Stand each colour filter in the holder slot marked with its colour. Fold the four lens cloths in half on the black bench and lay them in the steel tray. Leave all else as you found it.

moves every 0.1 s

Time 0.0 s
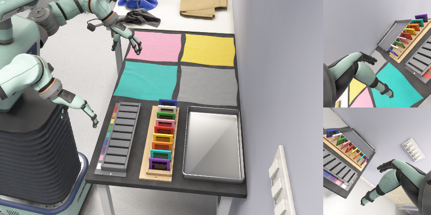C544 R441677419500600500598500478080t513490603i518589604m503590605e357645382 L466686519500600500402500522080t513510603i518411604m503410605e441658597

R499498501 L499499501
R499499501
R500500504502500500500
R500502508505500501500
R501504513509500502500
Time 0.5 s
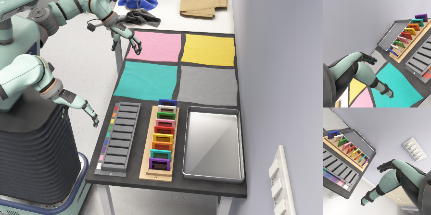C544 R441678421499600504598502478080t513490603i518589604m503590605e357645382 L466686519500600500402500522080t513510603i518411604m503410605e441659597

R502505518513500502500
R503506523517501503500
R504507528520502504500
R504506532524504506500
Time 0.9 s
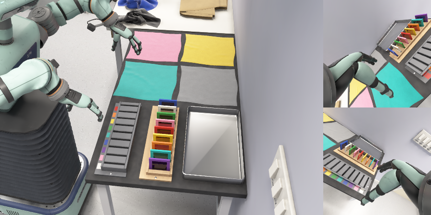C544 R443681431494596528597512479080t513490603i518589604m503590605e360646382 L466686519500600500402500522080t513510603i518411604m503410605e441659597

R505505535529506507500
R506502538533508509500
R508497539537510511500
R511493538541513513500
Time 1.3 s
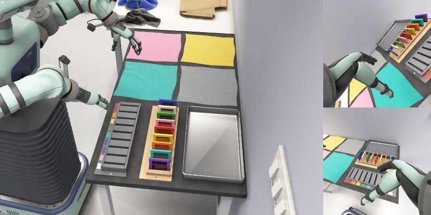C544 R446682449488570570591536479080t513490603i518589604m503590605e366648382 L466686519500600500402500522080t513510603i518411604m503410605e441659597

R516488534544517516500
R522485528547521520500
R528484519550524524500
R535486506551528528500
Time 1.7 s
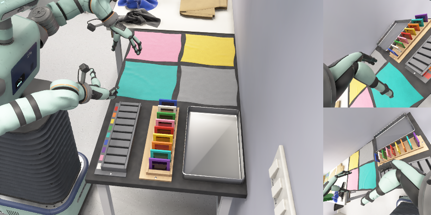C544 R456674462503506600569572493080t513490603i518589604m503590605e374654382 L466686519500600500402500522080t513510603i518411604m503410605e441659597

R541492493553531532500 L499498500
R546501479554533534500
R547512466553535537500
R543521458551536538500
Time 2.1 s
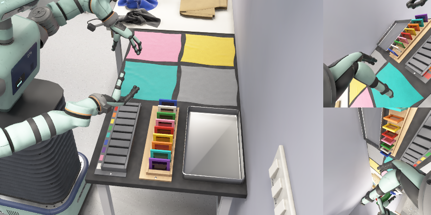C544 R478673453561452564530588537080t513490603i518589604m503590605e380665381 L466686519500600500402500522080t513510603i518411604m503410605e441658597

R536526455549535537500
R528525457547533535500e508522500
R519518464543530532500e507515501
R511510473539525529500e508507503
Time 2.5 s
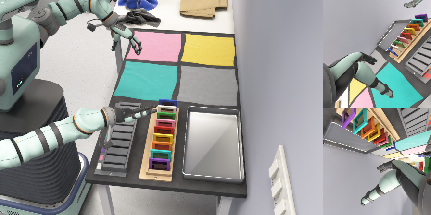C544 R493684432597476494519557580080t513490603i518589604m503590605e382674380 L466686519500600500402500522080t513510603i518411604m503410605e441658597

R504502483536520527500e507502503
R498497493534516527500e508498504
R493494503532512527500e508497504
R488492511531508527500e507495504
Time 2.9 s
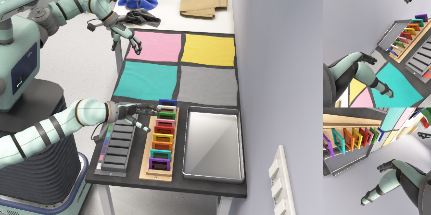C544 R493686427591528470525519595080t513490603i518589604m503590605e385673382 L466686519500600500402500522080t513510603i518411604m503410605e441658597

R482491517529504527500e507496504
R477491520526501527500e507497504
R473493519524499529500e506500503
R469496513520498530500e507504503
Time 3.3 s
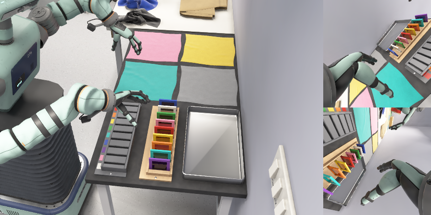C544 R482685435569572488527490596080t513490603i518589604m503590605e386671383 L466686519500600500402500522080t513510603i518411604m503410605e441658597

R467501505515497531500e505507502
R468506495509496529500e504510501
R470509487504496525500e502511500
R474512482501496521500e502511500
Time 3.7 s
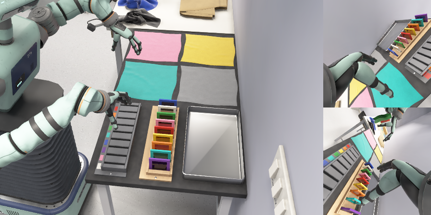C544 R467688434533594503528487595080t513490603i518589604m503590605e387675382 L466686519500600500402500522080t513510603i518411604m503410605e441659597

R477511480499496518500e501510500
R480511480498497515500e501511500
R483510482498497512500e503510501
R485508484497497510500e503508501
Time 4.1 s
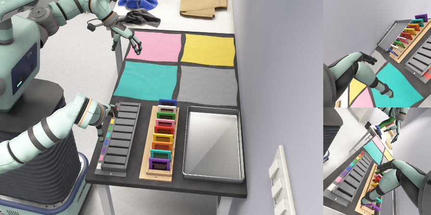C544 R458693425511599503524494597080t513490603i518589604m503590605e386679382 L466686519500600500402500522080t513510603i518411604m503410605e441658597

R488507486497498508500e503507501
R491505489498499506500e502506501
R493503492498499505500e501503501
R495501495e502502501
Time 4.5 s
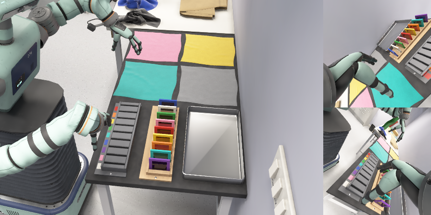C544 R453696420501600500522499598080t513490603i518589604m503590605e386681382 L466686519500600500402500522080t513510603i518411604m503410605e441658597

hold
hold
hold
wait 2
R498497501
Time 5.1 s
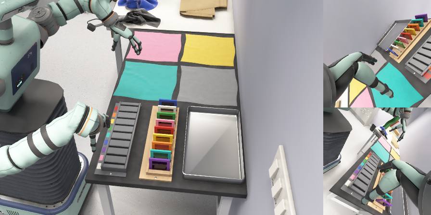C544 R453696419500600500522500598080t513490603i518589604m503590605e386681381 L466686519500600500402500522080t513510603i518411604m503410605e441658597

hold
hold
hold
B505499502
B516497507
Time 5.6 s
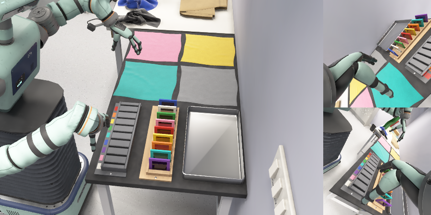C544 R453696420500600500522500598080t513490603i518589604m503590605e387681381 L466686519500600500402500521080t513510603i518411604m503410605e442658597

B528495512
B539493516
R503501500 B547491519
B550491521
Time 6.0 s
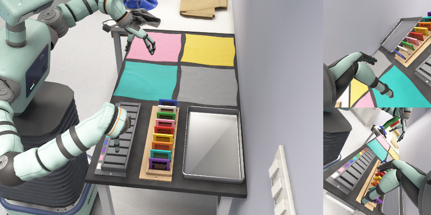C544 R474696419500600500517500598080t513490603i518589604m503590605e408681378 L482686518500600500401500517080t513510603i518411604m503410605e453659595

B547492520
B541493518
B532494514
B519496508
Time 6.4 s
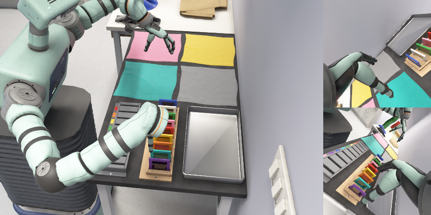C544 R496696419500600500512500599080t513490603i518589604m503590605e432681374 L498686519499600500401499511080t513510603i518411604m503410605e465658595

hold
hold
hold
hold
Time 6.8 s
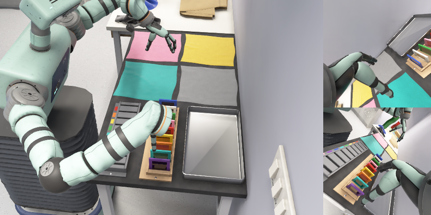C544 R496695420501600500511500599080t513490603i518589604m503590605e434680374 L498685520500600500401500511080t513510603i518411604m503410605e466658595

hold
hold
hold
hold
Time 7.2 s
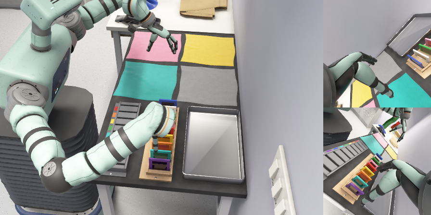C544 R497696420500600500511500599080t513490603i518589604m503590605e434681374 L500686519500600500401500511080t513510603i518411604m503410605e466658595

hold
hold
R500500501t500504501i500496501m500496500
R500502501t500510501i500490501m500490500
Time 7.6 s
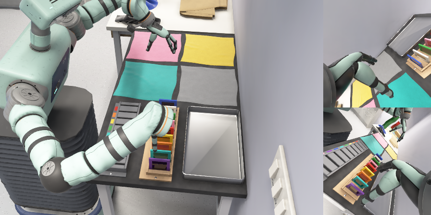C544 R497696420500600500511500599080t513490604i518588605m503589605e434681374 L499686519500600500401500511080t513510603i518411604m503410605e466658595

R499504500t500511501i500488501m500488500
R498506500t500513500i500488500m500488500
R499510501t500511500i500489500m500488500
R500513501t500511500i500489500m500488500
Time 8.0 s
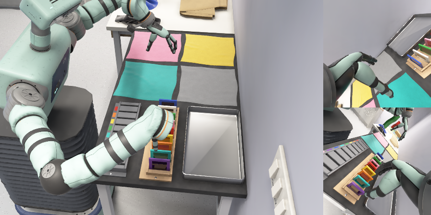C544 R497700420500600500511500599055t513505605i518572606m503574605e434683374 L499686519500600500401500511080t513510603i518411604m503410605e466658595

R500514500t500513500i500489500m500488500
R499513500t500512500i500489500m500488500
R499513500t500509500i500494500m500495500
R500513501t500503500i500495500m500495500
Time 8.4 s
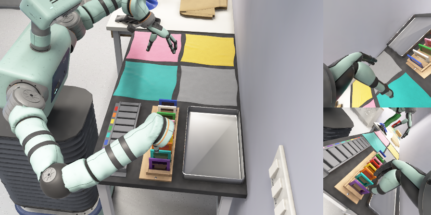C544 R497707419500600500511500599028t513519605i518560606m504560605e433687373 L499686519500600500401500511080t513510603i518411604m503410605e466658595

R500514501t500499500m500499500
R500514501500499500500t500505499i500494499m500496500
R499514500t500502500i500500499m500499500
R499513500i500501500
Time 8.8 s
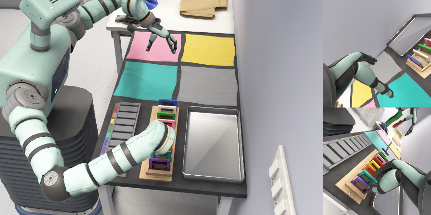C544 R498714419500600500511500599022t513522604i518555605m504557605e432690374 L499686519500600500401500511080t513510603i518411604m503410605e466658595

R499511501
R500508501
R499505501
R499502500
